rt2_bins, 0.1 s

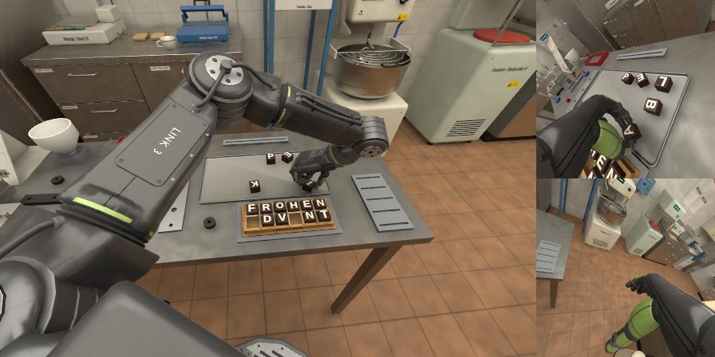R 391 -413 348, 0 0 -100, 100 0 0, 96, tips 15 -12 123, 21 106 124, 4 106 125, -13 107 122, -28 104 102. L 521 122 32, 0 0 -100, -2 -100 0, 26, tips 15 -24 124, 24 -65 125, 6 -65 125, -10 -40 66, -21 -39 59. Base. Head 27 47. Camera 94 33 490, 61 31 -73, 45 -89 0

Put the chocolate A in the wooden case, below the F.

0 128 128 128 128 128 128 0 128 128 128 128 128 128 128 128 128 128 128 128 128 128 128 128 128 128 128 128 128 229 128 128 128 128 128 128 128 128 128 128 128 128 128 128 128 128 128 128 128 128
